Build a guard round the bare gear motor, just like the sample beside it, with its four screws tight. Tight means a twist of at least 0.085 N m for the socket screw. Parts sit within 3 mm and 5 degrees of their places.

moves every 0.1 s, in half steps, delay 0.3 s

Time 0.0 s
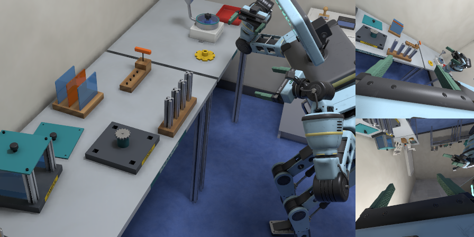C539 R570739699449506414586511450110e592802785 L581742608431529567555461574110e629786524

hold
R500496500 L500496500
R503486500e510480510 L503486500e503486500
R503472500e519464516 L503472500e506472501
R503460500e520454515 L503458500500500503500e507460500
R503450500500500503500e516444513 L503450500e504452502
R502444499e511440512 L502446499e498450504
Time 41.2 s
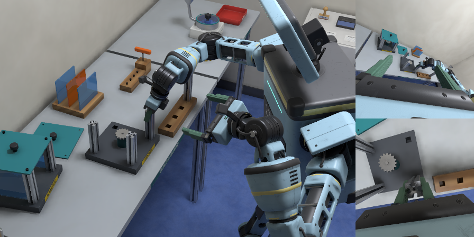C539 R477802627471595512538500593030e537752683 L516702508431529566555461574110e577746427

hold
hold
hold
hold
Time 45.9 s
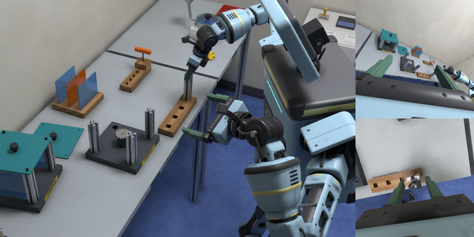C539 R517798694471595512539500592054e603723710 L516702508431529566555461574110e577746427

R498508501
hold
hold
R500498500500500500460
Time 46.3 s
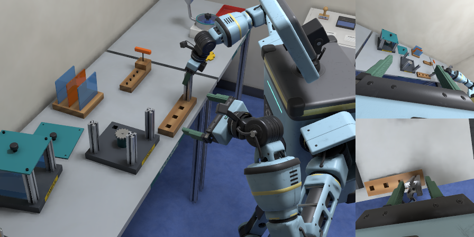C539 R516802694471595512539500592054e601724710 L516702508431529566555461574110e577746427

R500498500500500500460
R500500500500500500460
R500500500500500500466
hold
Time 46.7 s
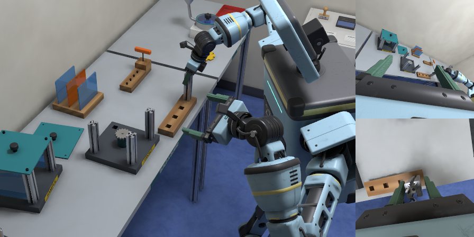C539 R516802694471595512539500592034e601724710 L516702508431529566555461574110e577746427

hold
R500488500
R500474500
R497448500
R495428496
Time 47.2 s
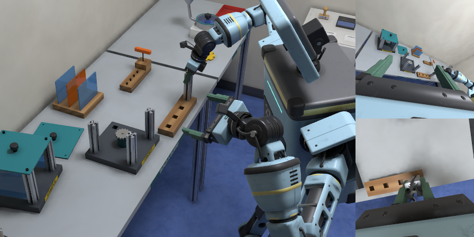C539 R516801694471595512539500592030e601724710 L516702508431529566555461574110e577746427

R485426489
R468440479
R446464465
R428488453
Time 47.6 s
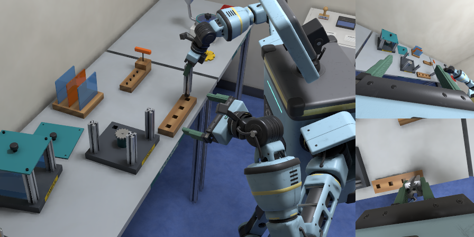C539 R515788693471595512539500592030e603723710 L516702508431529566555461574110e577746428

R416502444
R412508442
R411510440
R414510441
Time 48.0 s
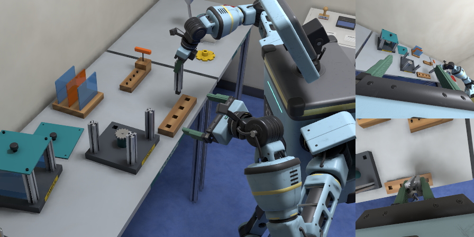C539 R500784684471595512539500592030e586730710 L516702508431529566555461574110e577746428

R414508441e400530463
R411508440
R412506442501498502500
R414510441
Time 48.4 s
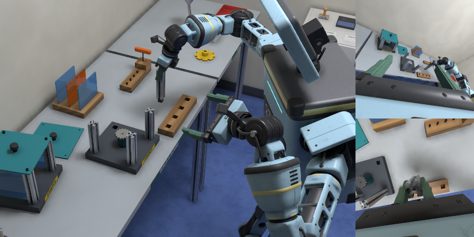C539 R482786671472595512539500592030e563739704 L516702508431529566555461574110e577746428

R412510442
R411510440
R411510440e424506427
R416510444
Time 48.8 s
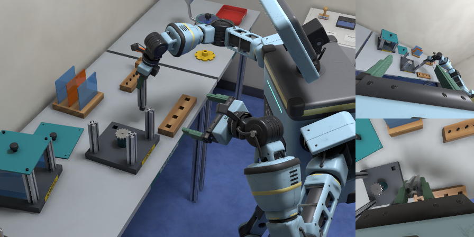C539 R463788658471595512538500592030e544744691 L516702508431529566555461574110e577746427

R427512451501498502500
R443518462
R464518477
R482514488
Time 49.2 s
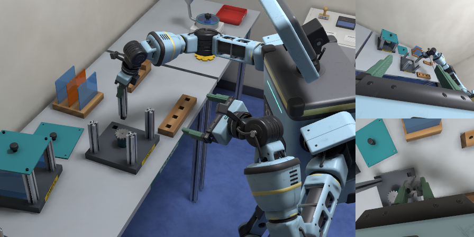C539 R445790646472595512538500593030e529745675 L516702508431529566555461574110e577746427

R493506497
hold
hold
R500500500
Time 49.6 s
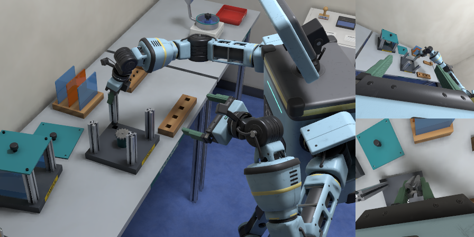C539 R440793642471595512538500593030e525746669 L516702508431529566555461574110e577746427

R500504500
R501506502
R503508500
R502510499
R502510499
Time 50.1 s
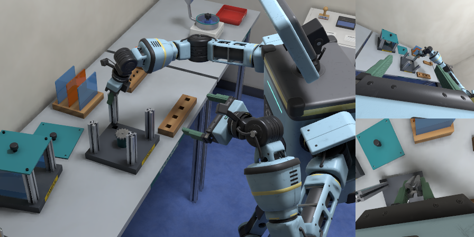C539 R440794642471595512538500593030e525747669 L516702508431529566555461574110e577746427

R500510500
R500510500
R500510500
R502510499
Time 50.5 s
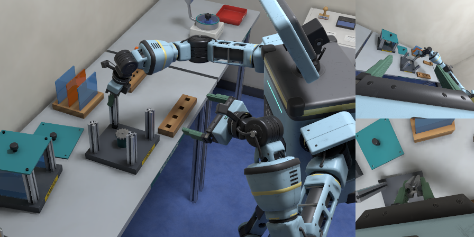C539 R440796642471595512538500593030e526748669 L516702508431529566555461574110e577746428

R500512500
R500510500
R500508500
R500508500
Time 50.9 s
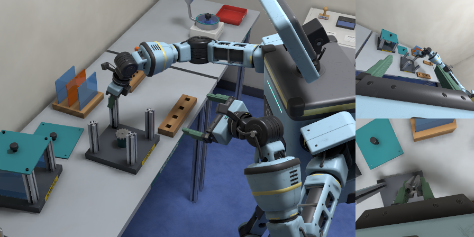C539 R440799642471595512538500593030e526749669 L516702508431529566555461574110e577746428

R500510500
R500510500
R500510500
R500510500
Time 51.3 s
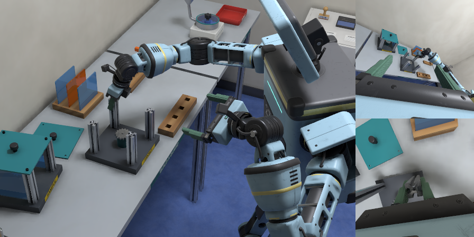C539 R440801642471595512538500593030e526750668 L516702508431529566555461574110e577746428

R500508500
hold
hold
R500500500
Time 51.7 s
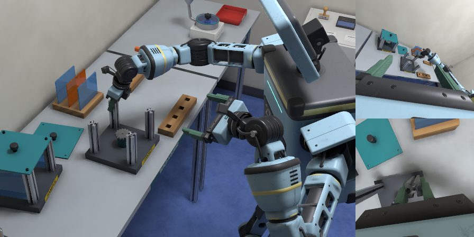C539 R440802642471595512538500593030e526750668 L516702508431529566555461574110e577746428

hold
hold
hold
R500500500500500500518
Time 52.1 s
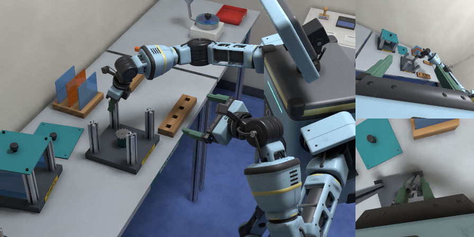C539 R440802642471595512538500593030e526750668 L516702508431529566555461574110e577746428

hold
hold
hold
hold
R500494500
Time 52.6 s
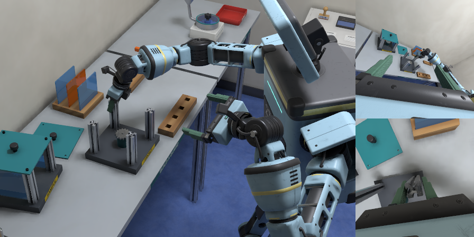C539 R440802642471595512538500593048e526750668 L516702508431529566555461574110e577746427

R500484500
R500458500
R500434500
R505416504500494500500
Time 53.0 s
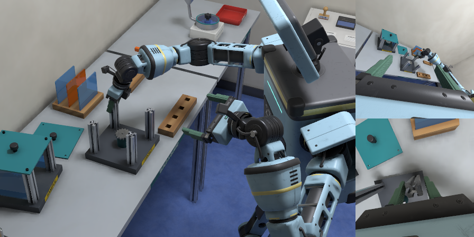C539 R440800642471595512538500593048e526750668 L516702508431529566555461574110e577746427

R513416508500488500500
R529430516500470500500
R547450528500450497482
R564468538500432497500e560484578
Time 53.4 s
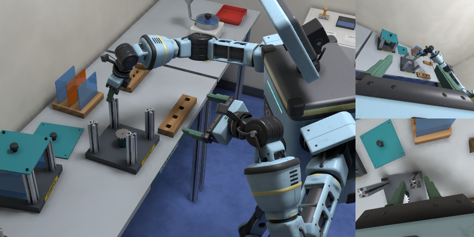C539 R441784643470595511533500594048e526744671 L516702508431529566555461574110e577746427

R576480545499420498500
R582488547500414497500
R585490548500412497500
R580490544500418497500
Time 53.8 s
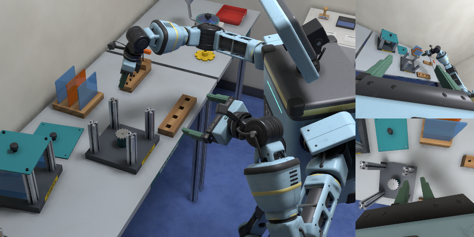C539 R454776650469595496487500599030e538740687 L516702508431529566555461574110e577746428

R572492540499426498500
R555494530499444498500
R535496519499466498500
R517498510500484497500
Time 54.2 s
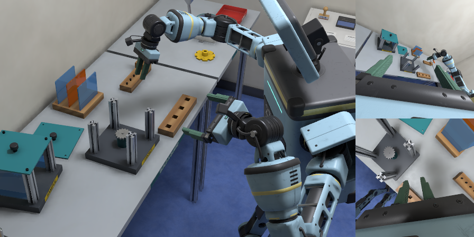C539 R471774660477595480433499574030e553739698 L516702508431529566555461574110e577746427

R505500504502494499500
R500500500
R500500500500500500500
hold
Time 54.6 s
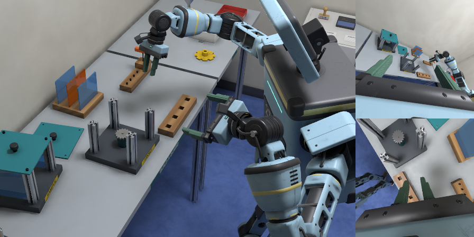C539 R476773663481595477422500562030e557738701 L516702508431529566555461574110e577746427

B501498501
B502495503
B504490505
B506486508
B509481510
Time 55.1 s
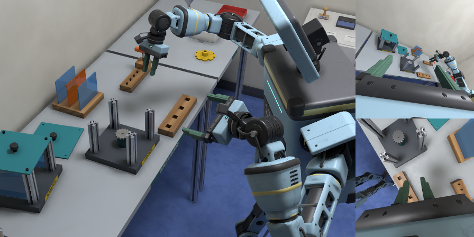C539 R475773663481596477421500562030e556738701 L516702508431529566554461574110e577746428

B510478512
R498502501 B512474514
B513471516
B514468518
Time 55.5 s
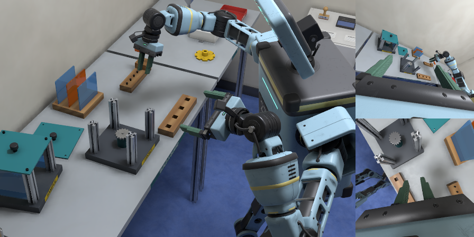C539 R467773667482596476419500559030e547738707 L513702514428529564552461576110e576746435

B515466519
B517464520
B517464521
B517463521
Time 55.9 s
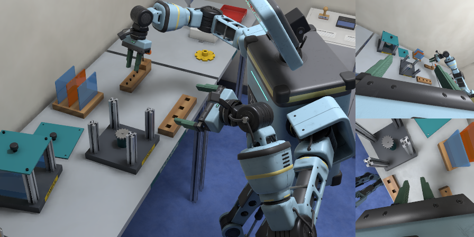C539 R455773672483596476417500555030e532738716 L508702521426529560548461578110e576746446

B517462521
B517462521
B517463521
B516465519
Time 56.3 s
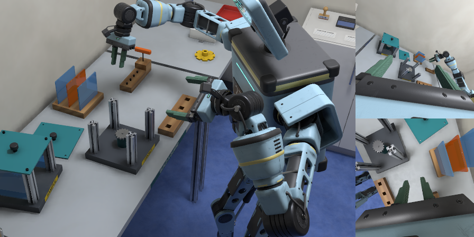C539 R439773677485596475413500550030e513738726 L502702530422529555543461581110e574746459

B515467518
B514469517
B513472516
B512475514
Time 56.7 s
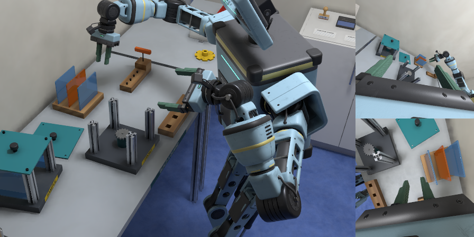C539 R422773682487596474410500544030e495738735 L494702539418529550538461584110e571746472

B510479512
B508482510
B506487508
B504491505
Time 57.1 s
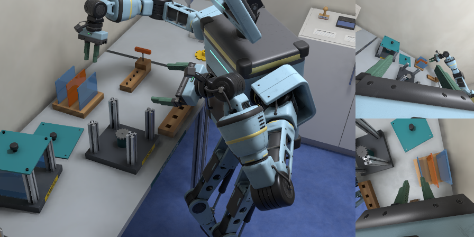C539 R412773684488595473409500541030e481738740 L490702544417529547535461585110e569746481

hold
hold
hold
hold
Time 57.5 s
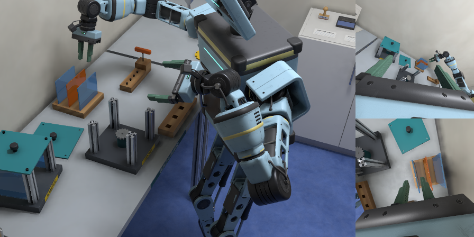C539 R408773684488595473408500539030e476738742 L488702546416529546533461586110e568746484

hold
R498502501
R501510502
R502520503
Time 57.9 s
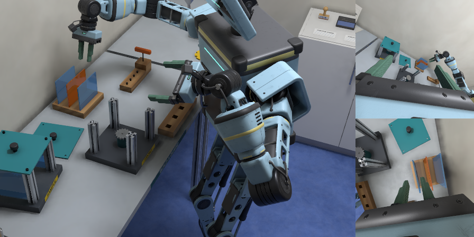C539 R408773684488595473408500540030e476738742 L488702545416529546533461586110e568746484

R502540506500498500500
R501556509
R502566510
R504562509
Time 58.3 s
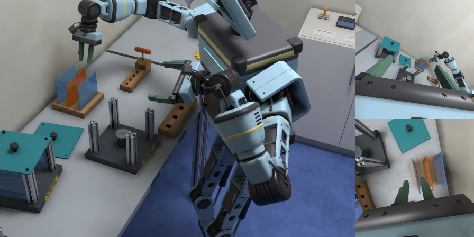C539 R409778685488595473408500539030e477739743 L488702545416529546533461586110e568746484

R503546505
R502528503
hold
R501504502
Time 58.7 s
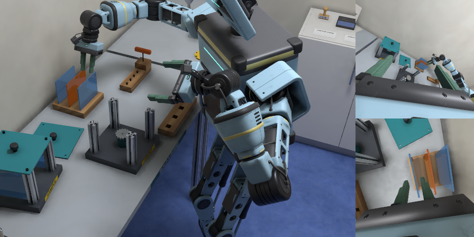C539 R409791687488595473408500539030e479742744 L488702546416529546533461586110e568746484

hold
hold
R499506498
R498514497
R497526492
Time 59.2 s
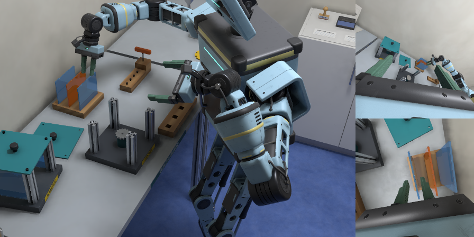C539 R409792687488595473408500539030e480742745 L488702546416529546533461586110e568746484

R496534488
R495540486
R496540488
R496530491
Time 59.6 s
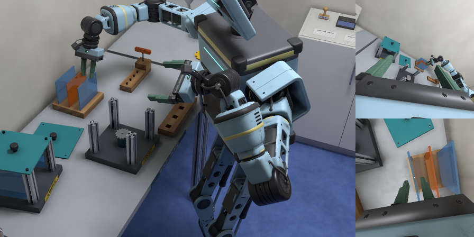C539 R409798685488596473408500539030e479744744 L488702546416529546533461586110e568746484

R498518494
hold
R500502500
R500500500500500500470
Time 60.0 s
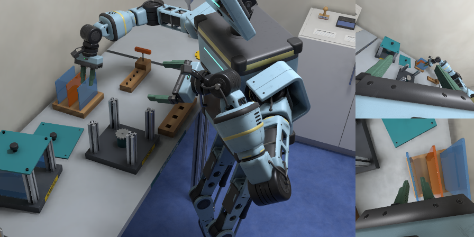C539 R408804683488595473408500539030e478746742 L488702545416529546533461586110e568746484

hold
hold
hold
hold
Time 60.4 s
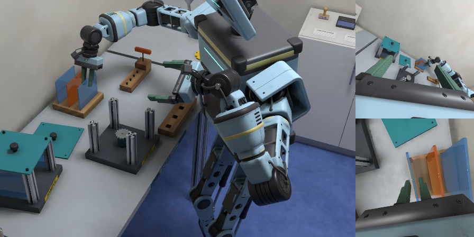C539 R408804683488595473408500539005e478746742 L488702545416529546533461586110e568746484

hold
R500486500
R500468500
R499438498
R502418496
R510408486500508500500
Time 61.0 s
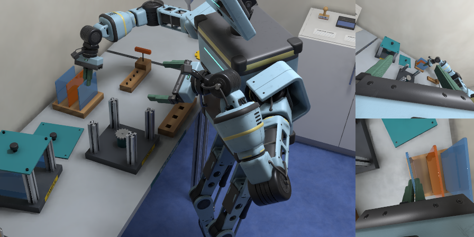C539 R408801683488596473408500539005e478745742 L488702546416529546533461586110e568746484

R521412471500518500500e496474501
R535422449500528500500e494476499
R549434434499536498500
R555442425499542498500
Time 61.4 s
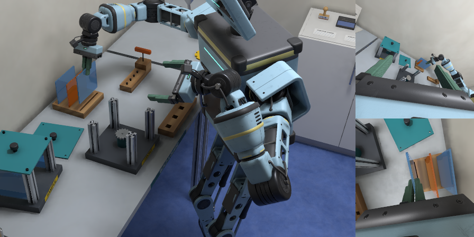C539 R410785681487596473410500543005e477741742 L488702546416529546533461586110e568746484

R555444422498544501500
R555446422500544500500
R558446422499544498500
R557446421499546498500
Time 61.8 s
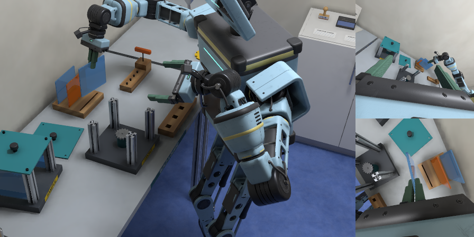C539 R420771667480596478425500566005e473738739 L488702546416529546534461586110e567746484

R551450420499546498500e446478423
R543462411499546498500e447466410
R534472403500548500500e451446403
R523484398500550500500e459432397
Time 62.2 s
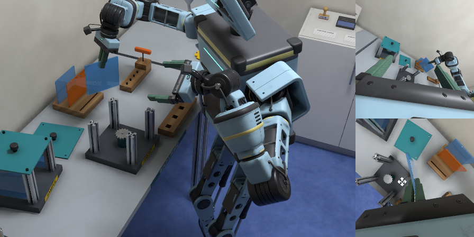C539 R432759651474595486451499587005e463735725 L488702546416529546533461586110e567746484

R518492394499552498500e470426391
R517494392497550500500e483422385
R515492394498550501500e492430378
R515498396500550500500e501446377
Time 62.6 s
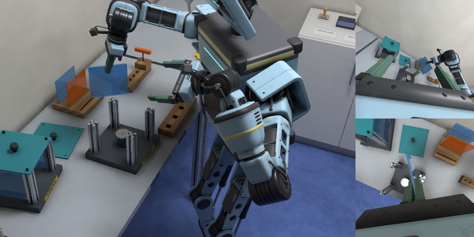C539 R439755630471596496485499599005e454722703 L488702545416529546533461586110e568746484

R515504404500546500500e510458385
R511516426498534501500e509482413
R508530448498524501500e503506442
R503532476498512501500
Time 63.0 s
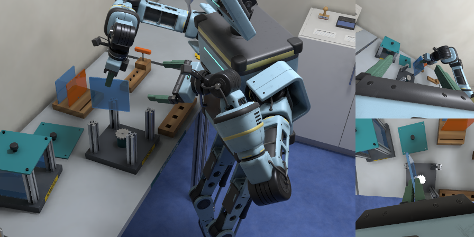C539 R443754607472596508522499597005e454709676 L488702545416529546533461586110e568746484

R500526493
R500512500
hold
hold
